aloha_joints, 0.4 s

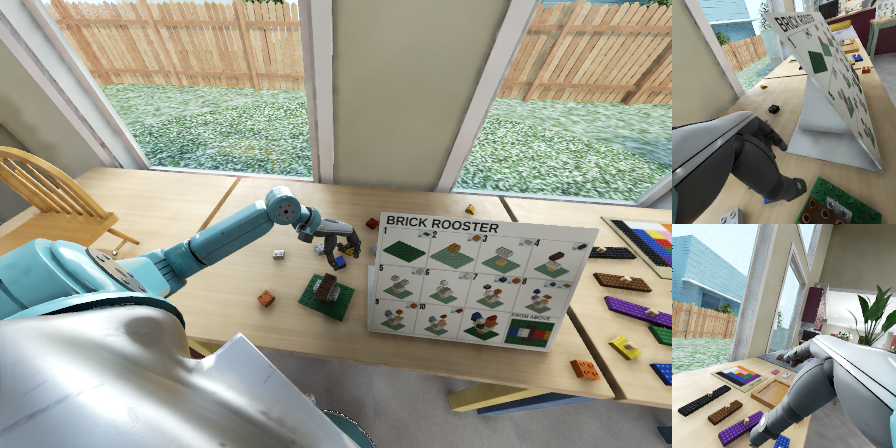R joints 33 3 14 117 -11 -65 36, 615 -383 274, 70 2 -71, 52 -69 50, 96, tips 15 -12 123, 21 106 124, 4 106 125. L joints 14 45 -10 117 64 -65 15, 446 225 98, -15 -40 -90, -95 32 1, 32, tips 15 -14 124, 16 -78 125, 6 -44 74. Torso joints 251. Base. Head 36 46. Camera 156 47 584, 56 41 -72, 59 -81 0
[0.241, 0.793, -0.172, 2.036, 1.121, -1.137, 0.254, 0.33, 0.015, -0.014, 0.124, 0.016, -0.078, 0.125, 0.006, -0.044, 0.074, 0.567, 0.059, 0.253, 2.043, -0.198, -1.140, 0.629, 1.00, 0.015, -0.012, 0.123, 0.021, 0.106, 0.124, 0.004, 0.106, 0.125, 0.251, 0.000, 0.000, 0.000, 0.629, 0.805]

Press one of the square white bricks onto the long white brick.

[0.472, 0.772, -0.339, 1.921, 1.137, -1.230, 0.004, 0.29, 0.015, -0.018, 0.124, 0.016, -0.077, 0.125, 0.006, -0.044, 0.075, 0.567, 0.060, 0.254, 2.044, -0.196, -1.140, 0.629, 1.00, 0.015, -0.012, 0.123, 0.021, 0.106, 0.124, 0.004, 0.106, 0.125, 0.251, 0.000, 0.000, 0.000, 0.629, 0.805]
